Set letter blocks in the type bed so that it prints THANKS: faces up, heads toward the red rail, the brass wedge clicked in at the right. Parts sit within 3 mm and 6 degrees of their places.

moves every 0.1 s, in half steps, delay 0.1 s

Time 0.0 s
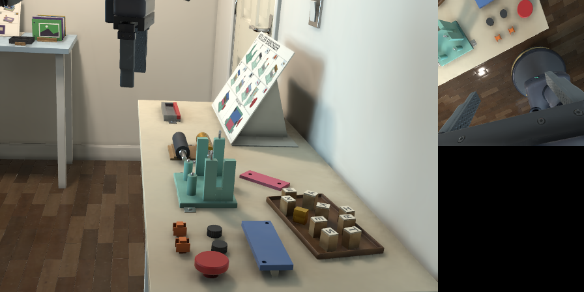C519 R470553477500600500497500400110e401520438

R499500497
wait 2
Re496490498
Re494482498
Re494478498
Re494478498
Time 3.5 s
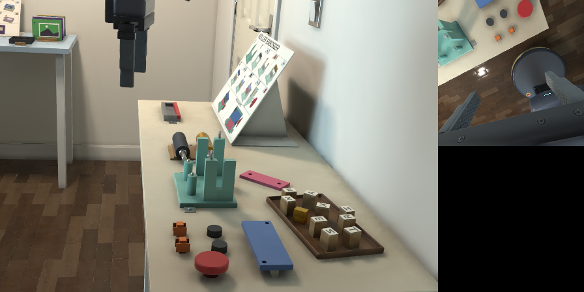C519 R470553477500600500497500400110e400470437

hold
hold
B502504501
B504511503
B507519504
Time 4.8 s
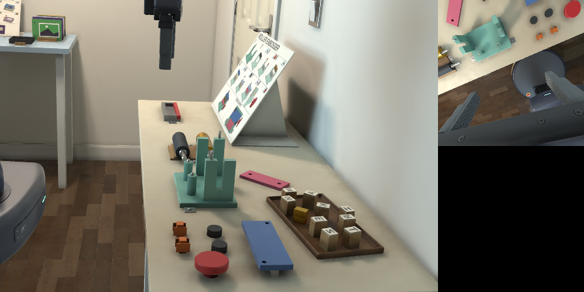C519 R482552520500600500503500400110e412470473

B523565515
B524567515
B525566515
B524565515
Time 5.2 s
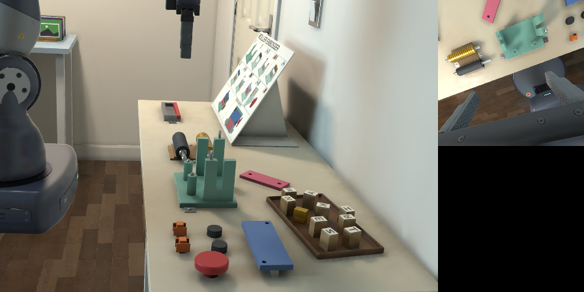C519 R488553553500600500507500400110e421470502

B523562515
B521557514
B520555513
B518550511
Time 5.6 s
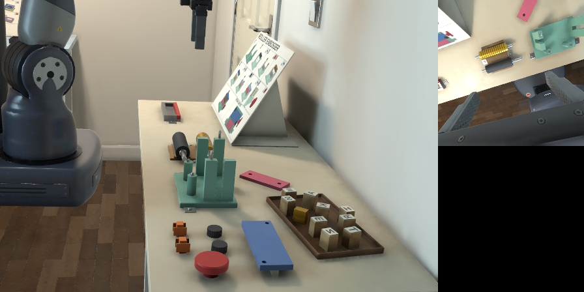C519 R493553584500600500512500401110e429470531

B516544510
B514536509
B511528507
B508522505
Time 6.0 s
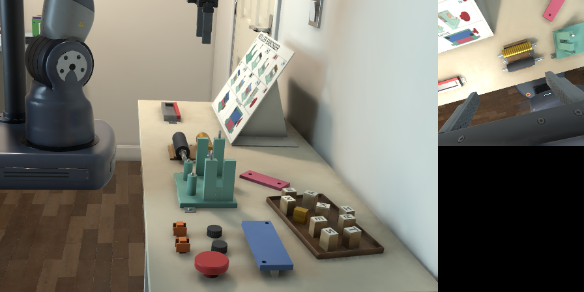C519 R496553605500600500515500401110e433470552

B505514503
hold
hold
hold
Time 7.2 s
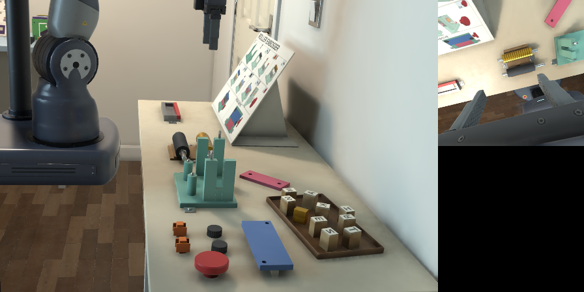C519 R501557601500600500518500402081e435470558

R541542409500490500460
R541542409500490500464
R541544409499492497500
R544544408499492497500
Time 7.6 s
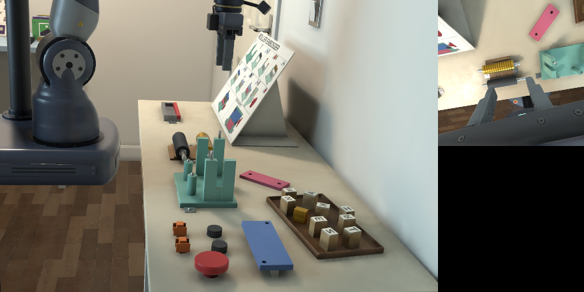C519 R510567582500600501525501403045e439471556

R543542410498490499500
R543542410498490499500
R543542410498492499500
R541542409500492500500
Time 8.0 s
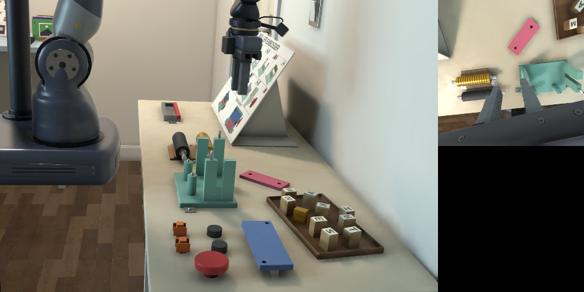C519 R519576562500600500531500405032e447472554

R541542409500490500500
R543542410499490497500
R542542411499490497500
R542544411498492499500
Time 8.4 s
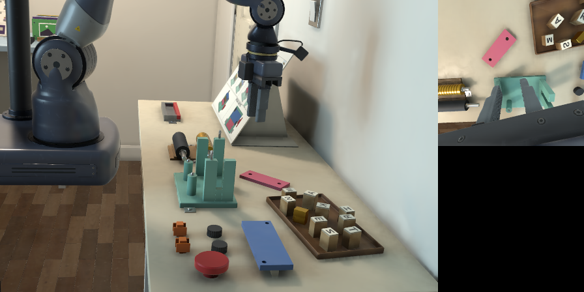C519 R528586543500600501538501407032e459477548

R543544410498492499500
R542544411498492499500
R539544414498492499500
R533540429498494499500
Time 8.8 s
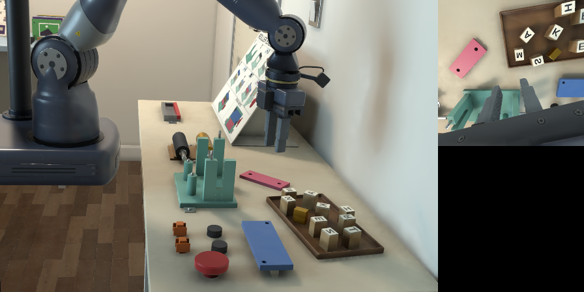C519 R538596523499600500543501410032e472484540

R525534443501496498500
R518528462
R512522477498500499500
R505512489
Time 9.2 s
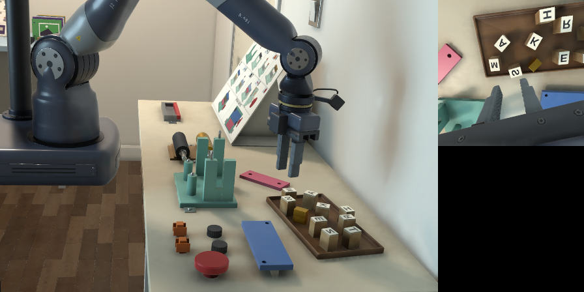C519 R543603512500600501546501411032e480491532

hold
hold
hold
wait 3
R497496501
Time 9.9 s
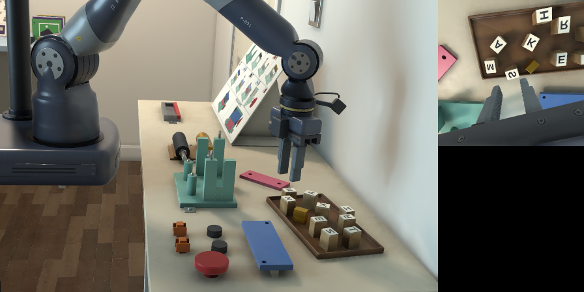C519 R543604511500600500546500411032e481492532

hold
R498498499
hold
hold
R501518498
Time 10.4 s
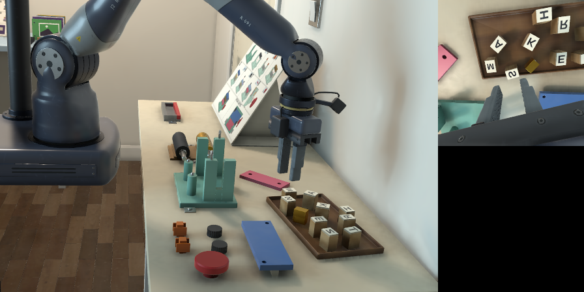C519 R543604511500600500546500411032e481492532

R502536496
R502542494
R503534497
R501518498
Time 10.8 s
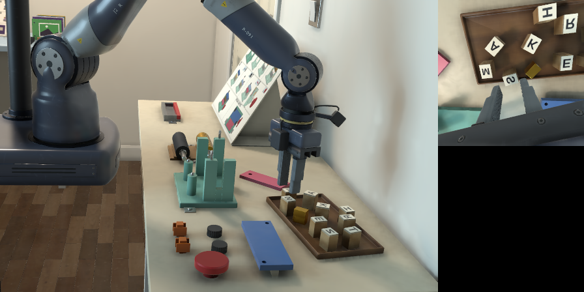C519 R544611510500600500546500411032e484495530

hold
hold
hold
R499516502
R499530502
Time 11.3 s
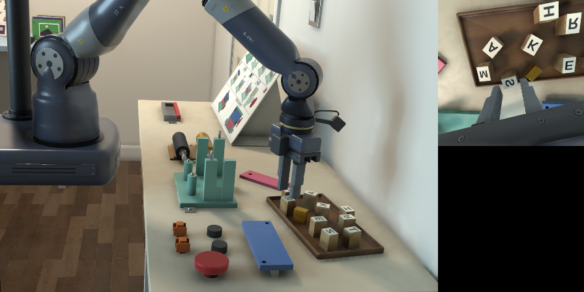C519 R544613510500600500546500411032e486496530

R497532501
R498524499
R498514499
hold
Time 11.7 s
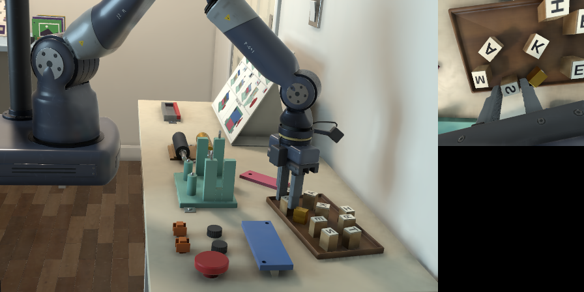C519 R544619511500600500546500411032e488500529

hold
hold
R497498501500500500468
hold
hold
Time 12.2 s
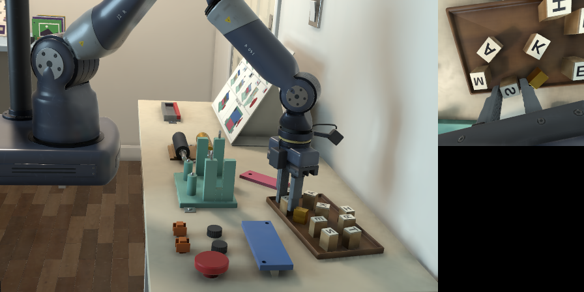C519 R544619511500600500546500411027e489500529

R500500500
hold
hold
hold
R498476499
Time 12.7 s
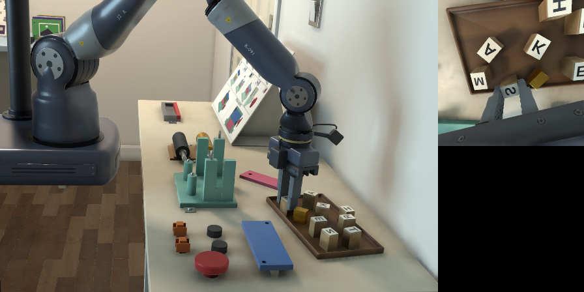C519 R544619511500600500546500411025e489500529

R497450503
R491428518
R482424538
R471438566
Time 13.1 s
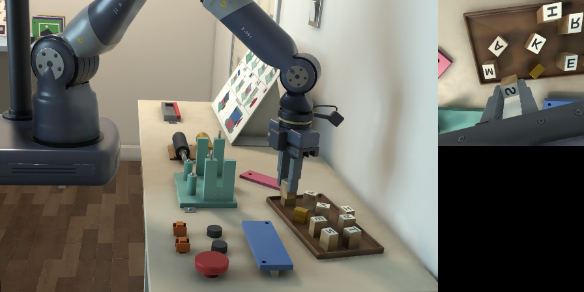C519 R543608513500600500546500411025e484495531

R461464590
R457482601
R454490602
R455496600
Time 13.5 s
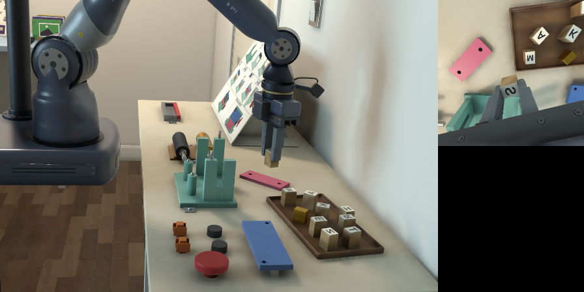C519 R535601533500600499546499411025e475485541

R455498605
R455498605
R456498603502496501500
R457498601502490501500
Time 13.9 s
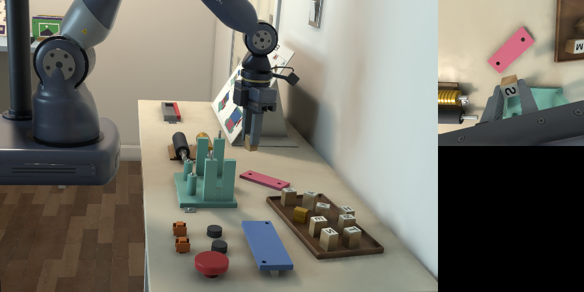C519 R525601556500600499546499411025e468481552

R454500602502482501500
R453500604503474499500
R455500605502470501500
R455498605502468501500
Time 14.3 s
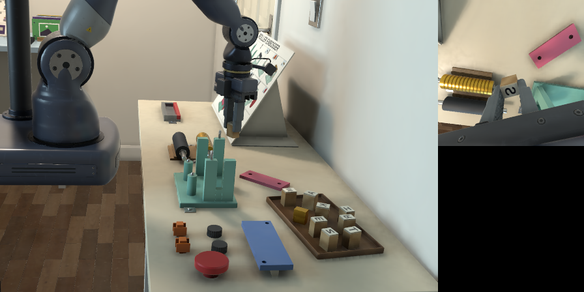C519 R516601578500600500559500419025e463479561

R457498601502466501500
R457500601502466501500
R456500603500466500500
R456500603500466500500
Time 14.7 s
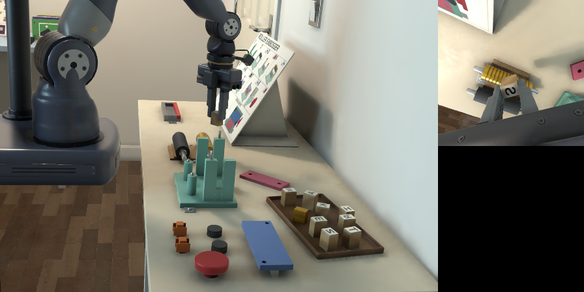C519 R506601601500600500577500436025e459479570

R458500604502466501500
R458500604502466501500
R456498603502468501500
R455498605502466501500
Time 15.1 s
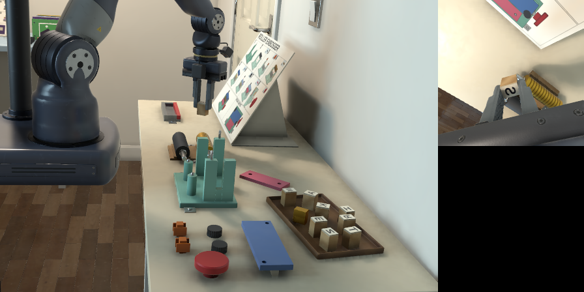C519 R497601624500600499591499458025e456481581

R456498603502466501500
R457500601502466501500
R457500601502468501500
R456500603502468501500
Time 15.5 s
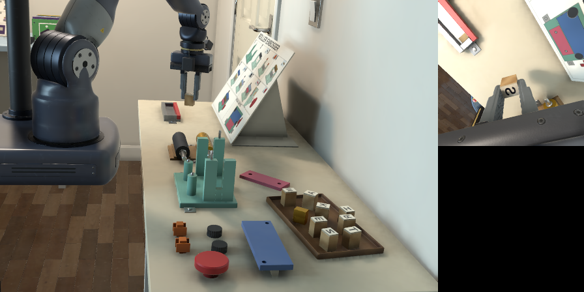C519 R487601646500600499598500482025e453485593

R456500603502466501500
R457502601502468501500
R459506596500472500500
R464510585500478500500
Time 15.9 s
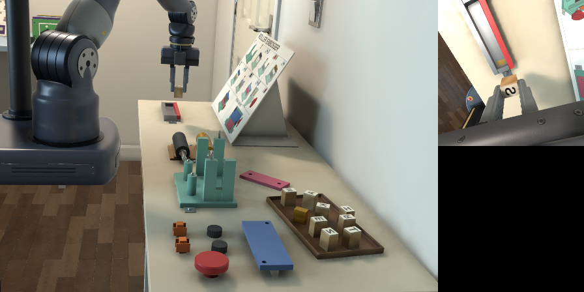C519 R478601669500600500600500506025e450492605

R470514568502486501500
R479518546
R488518525502498501500
R494510509
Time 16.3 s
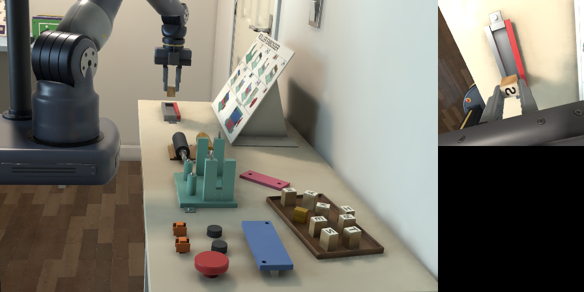C519 R472605682500600499599500515025e447501615

R499502502
hold
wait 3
R500498496
hold
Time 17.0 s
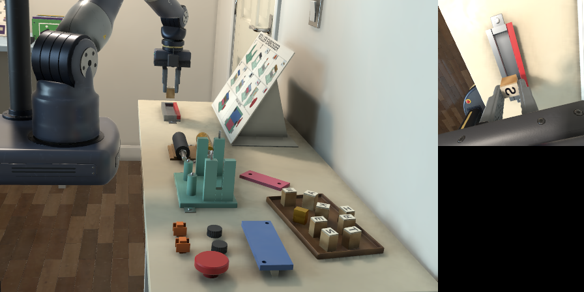C519 R472606683499600500599501515025e447502616

hold
hold
R498506516
R496514535
R496520548
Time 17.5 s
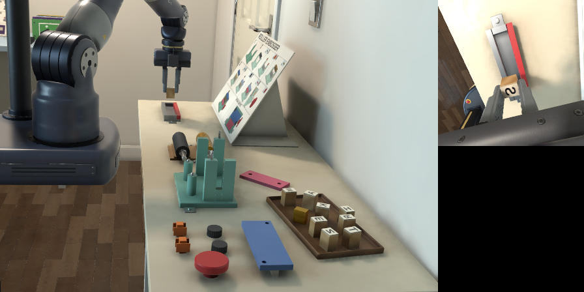C519 R472606684499600500599501515025e447503617

R496522552
R494524552
R493524549
R496520531
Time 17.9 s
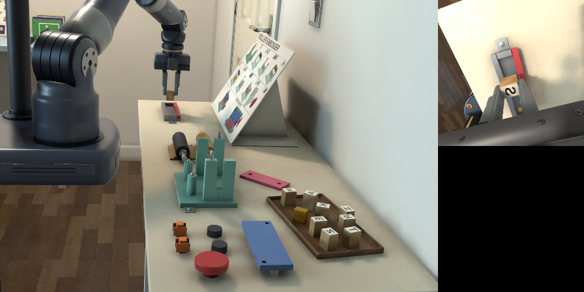C519 R471612696499600500599501515025e448514625

R499520513
R501518503
R500518500
R499512502
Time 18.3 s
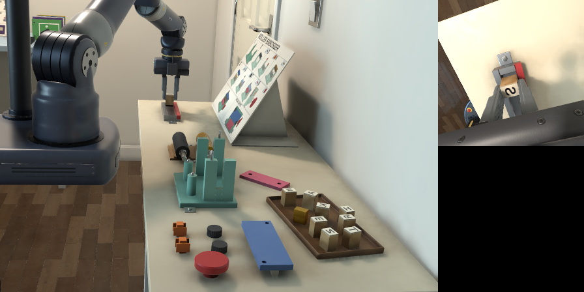C519 R470616700499600500599501515025e448520628

R498508504
hold
R500500500
hold
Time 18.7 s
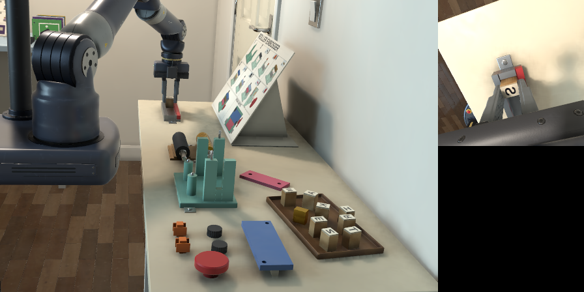C519 R470619701499600500599501515025e448522629

hold
R499500497501500498515
hold
R498498499500500500500
hold
